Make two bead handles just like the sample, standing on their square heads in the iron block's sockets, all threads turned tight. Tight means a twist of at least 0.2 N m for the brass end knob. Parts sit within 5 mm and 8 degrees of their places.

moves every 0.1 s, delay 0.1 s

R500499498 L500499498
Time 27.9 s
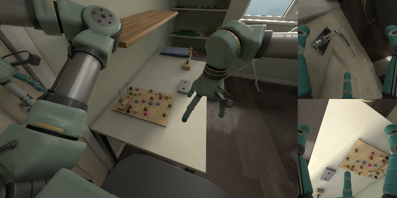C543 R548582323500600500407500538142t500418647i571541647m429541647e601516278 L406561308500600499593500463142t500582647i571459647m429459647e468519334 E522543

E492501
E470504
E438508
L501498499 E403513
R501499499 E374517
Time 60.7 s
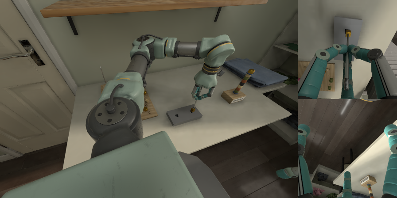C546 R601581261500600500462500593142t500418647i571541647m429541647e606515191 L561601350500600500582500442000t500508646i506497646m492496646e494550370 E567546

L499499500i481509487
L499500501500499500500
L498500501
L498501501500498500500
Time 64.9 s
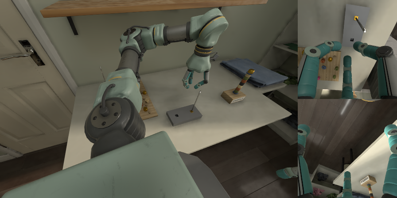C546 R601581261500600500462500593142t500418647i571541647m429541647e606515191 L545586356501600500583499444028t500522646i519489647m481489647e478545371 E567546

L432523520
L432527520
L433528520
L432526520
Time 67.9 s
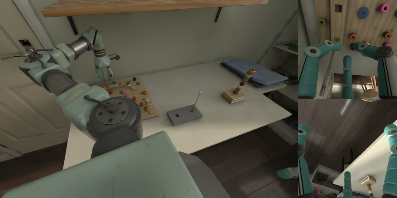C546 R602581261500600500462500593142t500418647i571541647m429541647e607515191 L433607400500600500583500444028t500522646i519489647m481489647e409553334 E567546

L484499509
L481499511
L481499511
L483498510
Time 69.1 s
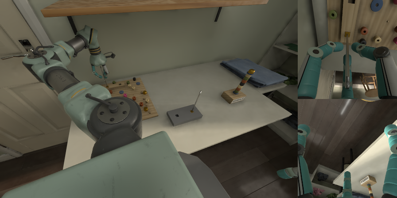C546 R602581261500600500462500593142t500418647i571541647m429541647e607515191 L425607406500600500583500444018t500517646i515492647m485491647e411551336 E567546

Lt500495500i495502500m505503500
Lt500495500i495503500m505502500
Lt500495500i495503500m505502500
Lt500495500i495503500m505503500
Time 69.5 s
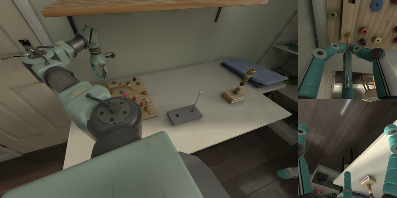C546 R602581261500600500462500593142t500418647i571541647m429541647e607515191 L425607405500600500583500444005t500510647i509495647m491494647e411551336 E567546

Lt500495500m503502499
Lt500495497i493505495m507504495
L499499499t500490494i485509490m514508490
L499498499t500486491i480512485m520511486
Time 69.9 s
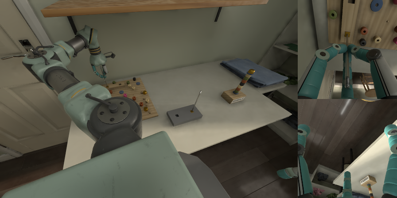C546 R602581261500600500462500593142t500418647i571541647m429541647e607515191 L425607405500600500583500444001t500508646i507496647m492495646e411551336 E567546

L499493499i481510486m519511487
L500488499
L500483499t500487492i482510487
L501481498e502493502
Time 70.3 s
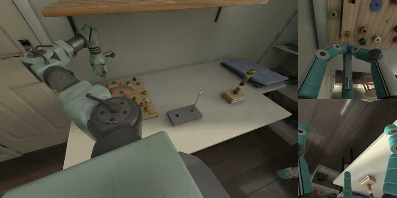C546 R602581261500600500462500593142t500418647i571541647m429541647e607515191 L425605406500600500583500444000t500508646i506496646m492496646e411550336 E567546

L506480495
L514482490500501500500
L529487481
L545492471500500500500e494503492
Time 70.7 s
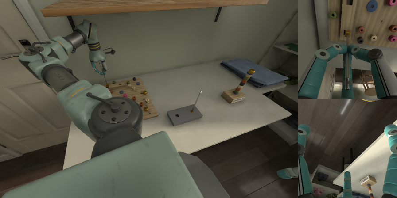C546 R602581261500600500462500593142t500418647i571541647m429541647e607515191 L427600404500600500583500444000t500508646i506497646m492496646e411548336 E567546

L556495465500495500500e495509494
Re500500502 L561497462500488500500e498515498
L560498462500482500500e502516504
L558498463500477499500e504516507
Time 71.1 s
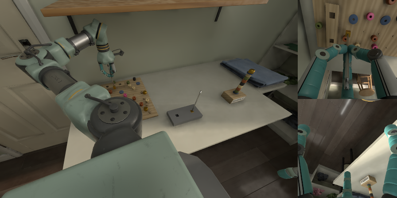C546 R602581261500600500462500593142t500418647i571541647m429541647e607515191 L443599395500600500586501449000t500508646i506497646m492496646e409549334 E567546

L555499465500474499500e508516510
Re500502502 L553498467500473499500e511517514
L551498468500473500500e514517517
L550498469500473500500
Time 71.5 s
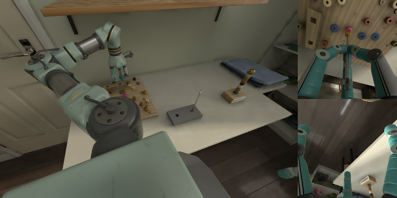C546 R602581261500600500462500593142t500418647i571541647m429541647e607515191 L460599385500600501596500472000t500508646i506497646m492496646e411554336 E567546

L548498469500472500500e518509520
L548498470499472499500e519507521
L547498470499472499500e524507524
L547498470499472499500e526507525
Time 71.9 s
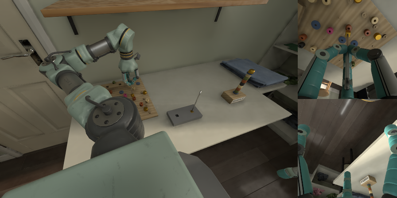C546 R602581261500600500462500593142t500418647i571541647m429541647e607515191 L475599376500600501600500500000t500508646i506497646m492496646e415558341 E567546

L546498471500472500500i482509487e527505526
L546498471500473500500e531501527
L546498470500473500500
L547498470500473499500
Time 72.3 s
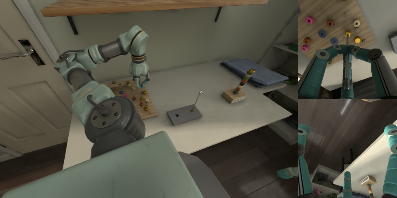C546 R602581261500600500462500593142t500418647i571541647m429541647e607515191 L489599368500600500596500528000t500508646i506496646m492496646e423559349 E567546

L548498470500472499500
L549498470500472499500
L550498469500472500500
L551498468500472500500
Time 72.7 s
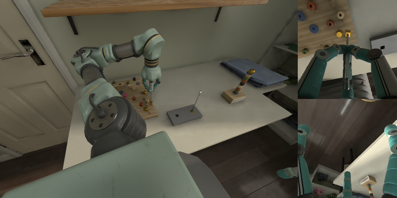C546 R602581261500600500462500593142t500418647i571541647m429541647e607515191 L504599359500600500584500554000t500508646i506496646m492496646e435559357 E567546

L554498469500472500500
L557499470500473499500
L562499471500478499500
L563500472500484499500
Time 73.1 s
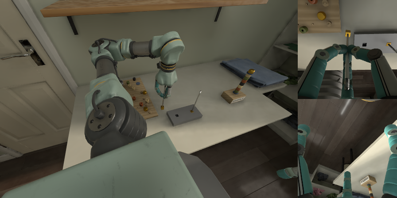C546 R602581261500600500462500593142t500418647i571541647m429541647e607515191 L523599349499600501564500577000t500508646i506496646m492496646e456551367 E567546

L554503477e562478512
L541506482e548485507
L525505489e530491503
Le517496501
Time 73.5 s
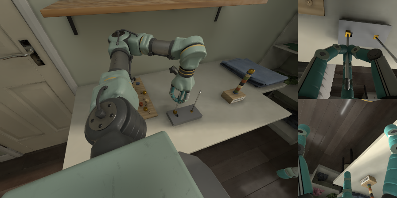C546 R601581261499600500462500593142t500418647i571541647m429541647e606515191 L536600344499600501558500582000t500508646i506496646m492496646e470546370 E567546

hold
L501499498
hold
hold
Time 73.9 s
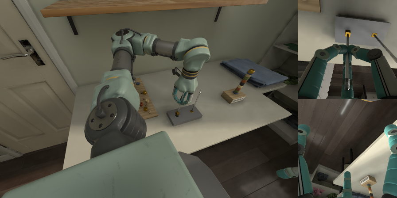C546 R601581261500600500462500593142t500418647i571541647m429541647e607515191 L539601343500600500557500582000t500508646i506496646m492496646e474545370 E567546

Li482508488
L498500498500499500500
L498501498
L498503498
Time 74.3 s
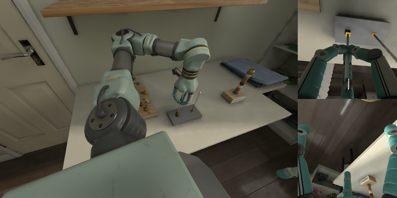C546 R601581261500600500462500593142t500418647i571541647m429541647e607515191 L539601343500600500557500582000t500508646i506496646m492496646e474545370 E567546

L499505498
L499506498
L499506498
L499506499
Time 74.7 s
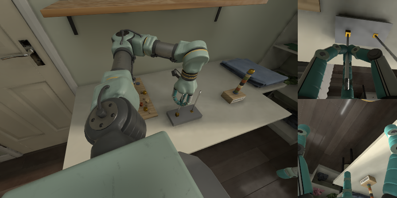C546 R601581261500600500462500593142t500418647i571541647m429541647e607515191 L538603343500600500557500582000t500508646i506496646m492496646e474545370 E567546

L499506499
L499506499
L499506499
L499506499
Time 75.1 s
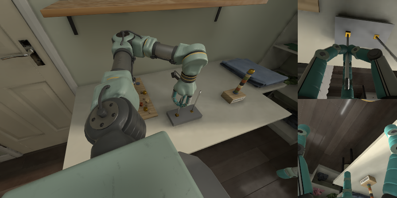C546 R601581261500600500462500593142t500418647i571541647m429541647e607515191 L538606343500600500557500582000t500508646i506496646m492496646e474546370 E567546

L500506499
hold
hold
hold
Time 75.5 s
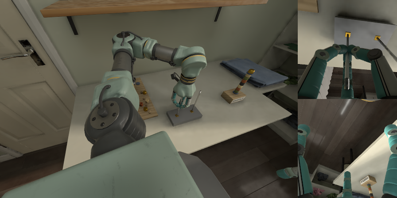C546 R601581261500600500462500593142t500418647i571541647m429541647e607515191 L538608343500600500557500582000t500508646i506496646m492496646e474547371 E567546

hold
Lt499490495i486507492m515508491
Lt500497498i495502497m505503497
Lt500501500i501500500m499500500
Lt500502500i502499500m498499500
Lt500503500i502498500m497499500
Lt500504499i503498499m497498499
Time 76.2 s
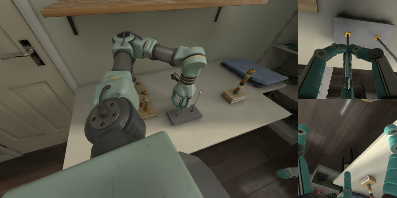C546 R601581261500600500462500593142t500418647i571541647m429541647e607515191 L538608343500600500557500582005t500511646i509495647m490494647e474547371 E567546

Lt500511500i510494500m491495500
Lm492495500
hold
hold
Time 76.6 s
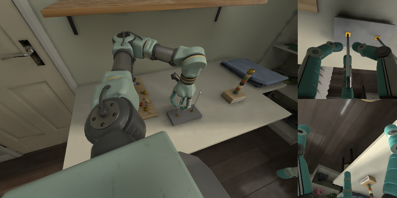C546 R601581261500600500462500593142t500418647i571541647m429541647e607515191 L538608343500600500557500582025t500521646i517489647m482490646e474547371 E567546

L499497499
L499487498
L499474498t500505500i504498500m496498500
L499455498t500506500i505497499m495497500
L499441499i505498500
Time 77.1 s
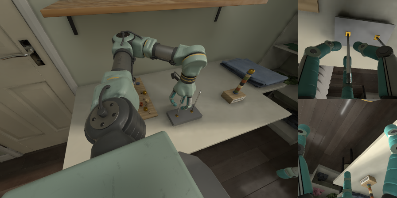C546 R601581261500600500462500593142t500418647i571541647m429541647e607515191 L538605343500600500557500583029t500523646i519488647m480489646e474546370 E567546

L497437499i503499500
L493441500
L481457503
L468474507
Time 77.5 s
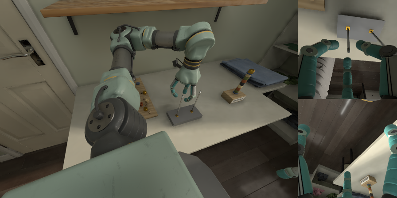C546 R601581261500600500462500593142t500418647i571541647m429541647e607515191 L538589343500600500556500583039t500527646i524486647m476486646e474541370 E567546

L453493512
L441508515
L436522516
L436532516
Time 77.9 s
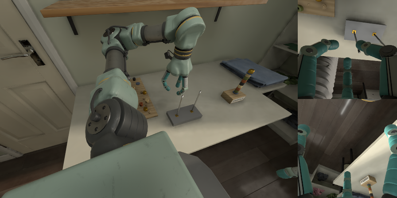C546 R601581261499600500462500593142t500418647i571541647m429541647e607515191 L526583346500600500557500582039t500527646i524486647m476486646e463544369 E567546

L438539516e434551474
L440542516e435546468
L439543515e433539460
L439543514
